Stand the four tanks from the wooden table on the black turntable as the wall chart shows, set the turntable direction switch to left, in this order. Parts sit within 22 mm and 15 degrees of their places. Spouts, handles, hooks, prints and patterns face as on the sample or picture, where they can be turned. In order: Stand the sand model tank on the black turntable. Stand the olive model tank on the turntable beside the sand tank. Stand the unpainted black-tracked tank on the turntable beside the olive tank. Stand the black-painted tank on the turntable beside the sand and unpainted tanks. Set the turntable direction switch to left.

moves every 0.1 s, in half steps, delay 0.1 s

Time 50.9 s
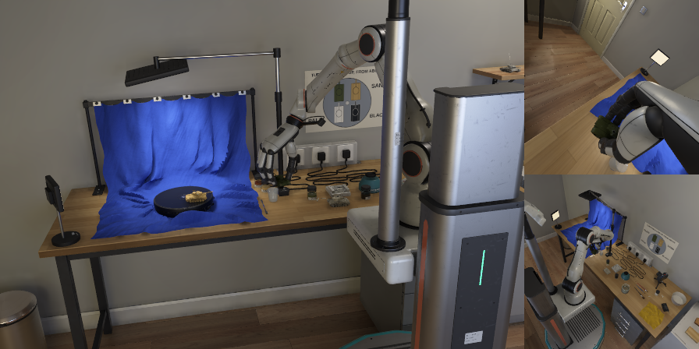C520 R506655668501600499409501458040t522535676i530596679m506596677r482593673l460594655e582536614

R451488518503538501500
R452488520503540503500
R450488520503540503500
R452488520503538501500
R452488520503538501500
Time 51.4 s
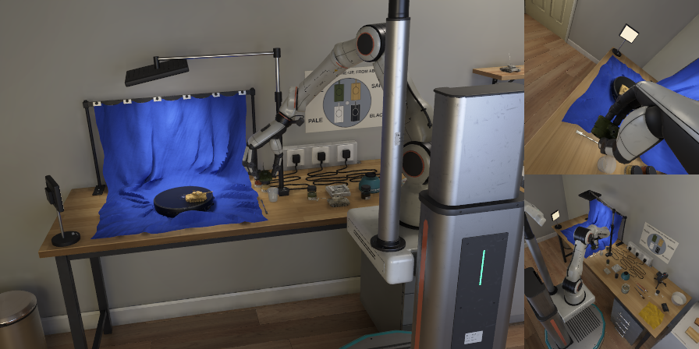C520 R492652674501600499400501493040t522535676i530596679m506596677r482593673l460594655e579535611

R450486520503538503500
R450488520503538503500
R454490519503540501500
R456490519502540499500
R459490517503540501500
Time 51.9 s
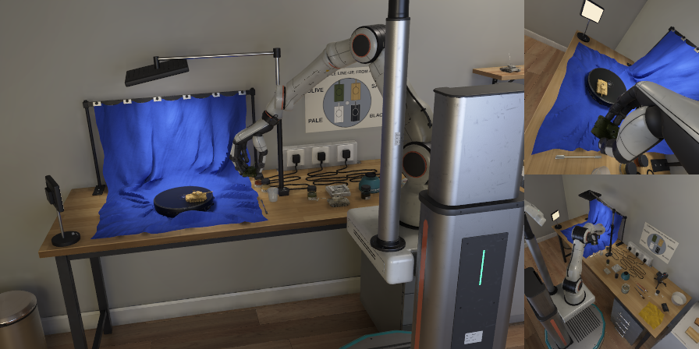C520 R480650679501600499404501527040t522535676i530596679m506596677r482593673l460594655e576536610

R463492514503538501500
R470494512504536501500
R478496509504534501500
R483496507503532501500
R486496509502534499500
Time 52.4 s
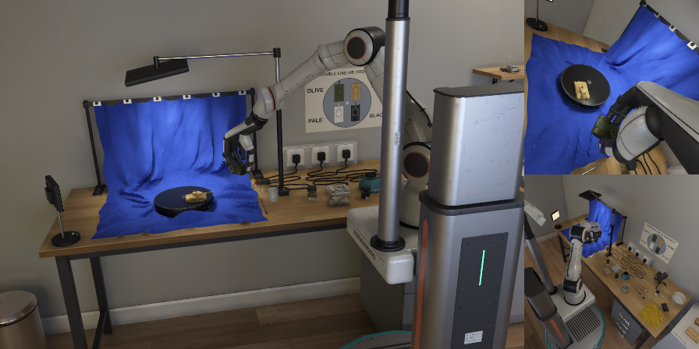C520 R471648683500600499420500560040t522535676i530596679m506596677r482593673l460594655e571537607

R486498509504536499500
R485500507504536499500
R483498507502536499500
R484498509502538499500
R485498511504538499500
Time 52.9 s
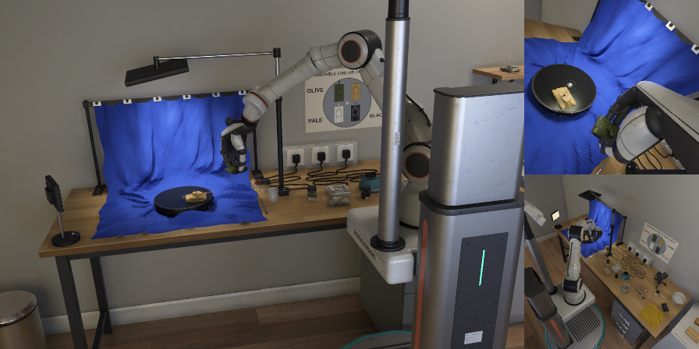C520 R467648685500600499445501584040t522535676i530596679m506596677r482593673l460594655e565540606

R484498509504538499500
R483498507502538499500
R485500507502534499500
R489500506502528499500
R492498502502520499500
